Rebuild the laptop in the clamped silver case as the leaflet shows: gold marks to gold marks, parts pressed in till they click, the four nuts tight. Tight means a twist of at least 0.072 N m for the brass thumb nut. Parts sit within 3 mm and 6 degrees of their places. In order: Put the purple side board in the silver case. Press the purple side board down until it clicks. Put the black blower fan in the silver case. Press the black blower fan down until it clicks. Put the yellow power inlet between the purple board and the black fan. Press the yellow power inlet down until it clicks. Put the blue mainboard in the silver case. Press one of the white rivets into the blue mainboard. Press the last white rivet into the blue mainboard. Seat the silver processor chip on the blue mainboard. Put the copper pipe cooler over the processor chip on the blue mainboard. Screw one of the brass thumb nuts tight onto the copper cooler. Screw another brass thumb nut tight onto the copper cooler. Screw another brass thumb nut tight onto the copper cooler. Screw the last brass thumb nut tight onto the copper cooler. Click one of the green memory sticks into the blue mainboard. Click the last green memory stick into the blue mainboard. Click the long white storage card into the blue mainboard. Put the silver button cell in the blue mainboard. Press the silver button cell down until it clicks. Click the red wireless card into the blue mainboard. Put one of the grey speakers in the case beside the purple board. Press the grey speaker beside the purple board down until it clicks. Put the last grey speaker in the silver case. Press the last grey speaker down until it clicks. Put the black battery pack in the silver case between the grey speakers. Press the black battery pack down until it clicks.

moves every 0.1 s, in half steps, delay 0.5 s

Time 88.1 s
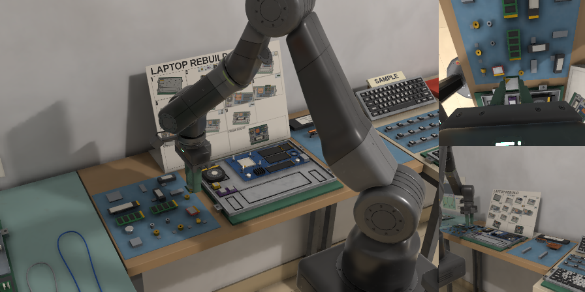C532 R482697519500600500455500590027e525568477

R573500580
R568506574
R545522547
R520534520
R505526504
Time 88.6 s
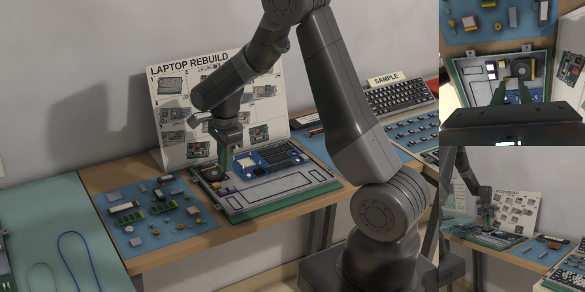C532 R500698540500600499455501589027e534569490

hold
R500500497
hold
hold
hold
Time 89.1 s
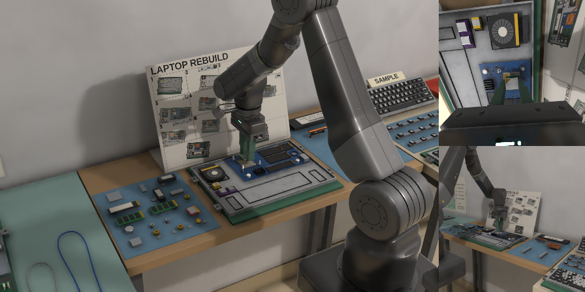C532 R516701557500600499455501589027e538573502

hold
hold
R500498497
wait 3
R501504498
R501508498500498503500
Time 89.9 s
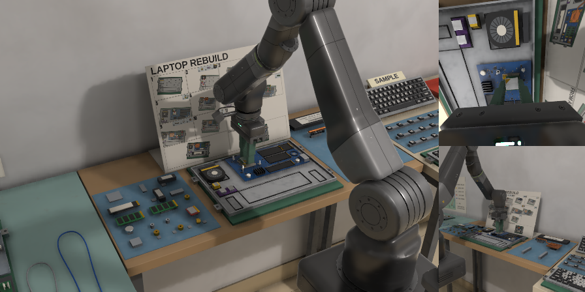C532 R516704557500600500455500590027e537573502

R501508498
R503506500
R503506500
R501504498
hold
R501500498
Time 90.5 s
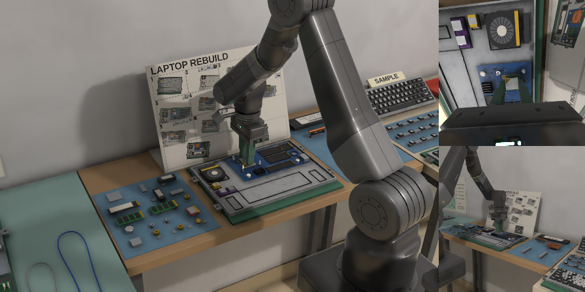C532 R516704557500600500455500589027e537574503

hold
hold
R501498498
R501498498500500500510
R501498498500500500505
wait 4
R501496498
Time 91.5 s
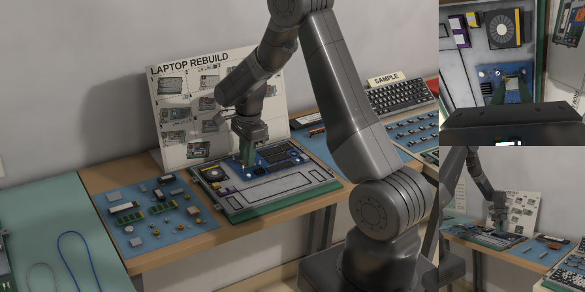C532 R516706557499600500455500589027e537574503

R503482500
R508466503
R534464517
R563470533500500500540
R583484545500500500540
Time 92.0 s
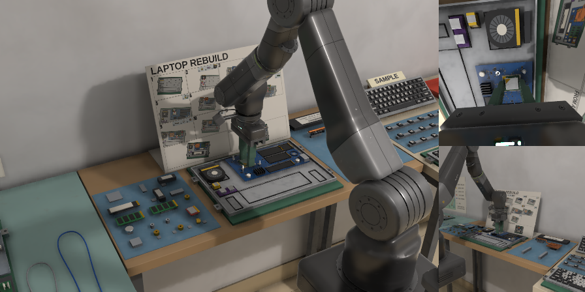C532 R516706557499600500455500589032e537574503

R591494548500500500540
R594498551501500498540
R596498552501500498533
R594498551
R595500549
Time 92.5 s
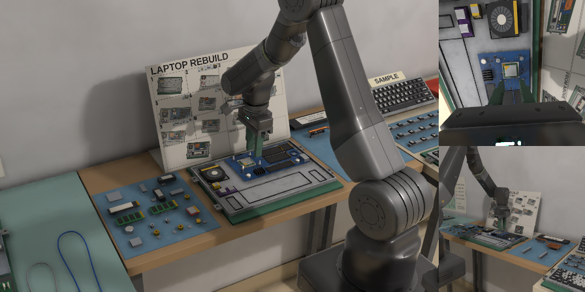C532 R521699560499600500455500589032e543571502

R594498551
R594498551
R594498551
R595498549
R594500551501502498500
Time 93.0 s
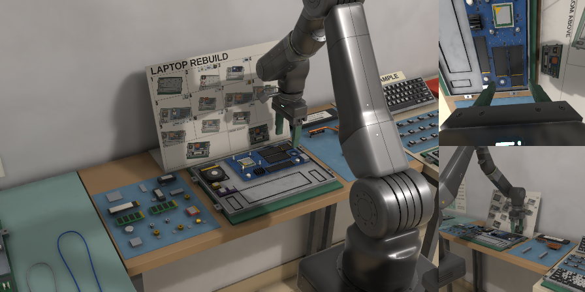C532 R548698575499600500454500589072e555573511

R592498550
R592498550501500498500
R588500546
R563510533
R534518517
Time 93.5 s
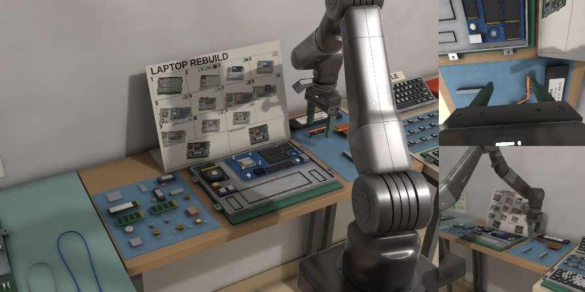C532 R574698590499600500454500589081e568578520

R513514507501500498500
R504506501
hold
hold
hold
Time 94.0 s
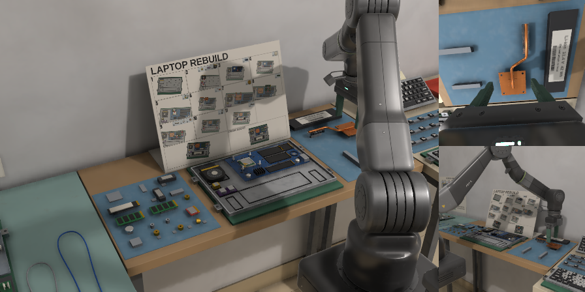C532 R596698602500600500455500589081e580586529

hold
hold
R497496498
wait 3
R498510496
R498520496
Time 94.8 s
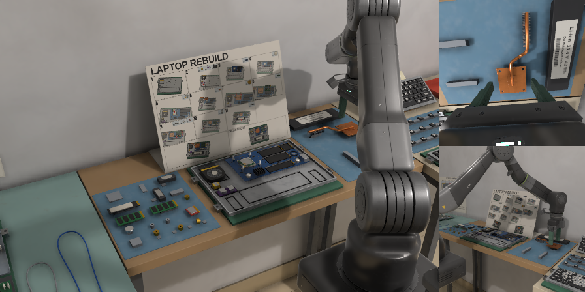C532 R599701603500600500455500589081e581588531

R498524499
R498522499
R500512497
hold
hold
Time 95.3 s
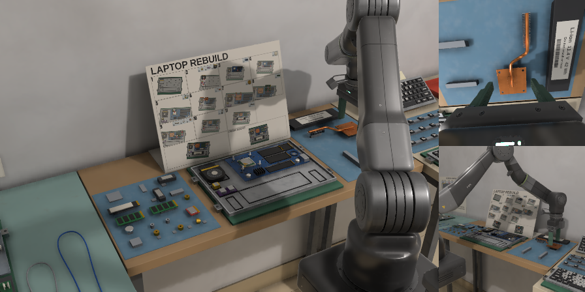C532 R599703603500600500455500589081e581588531

R500498497500500500460
R500498497500500500460
R498498499500500500460
R498498499500500500460
R500498497500500500490
R500498497500500500490
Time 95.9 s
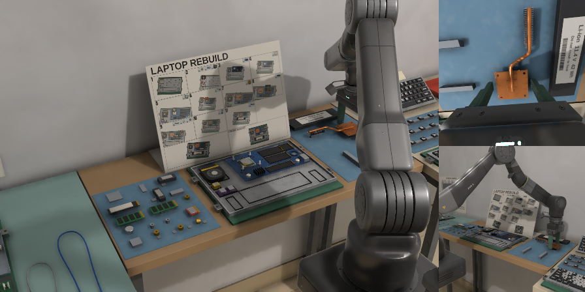C532 R599707603500600500455500589081e581590533

R500498497500500500490
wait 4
R500480497
R494462495
R468456482
R441464465
R420476454
R409490449
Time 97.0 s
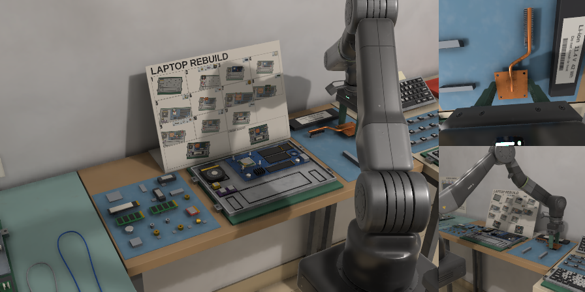C532 R599707603500600500455500589067e581590533

R404498445
R402498444
R404496445
R405496444
R405498444
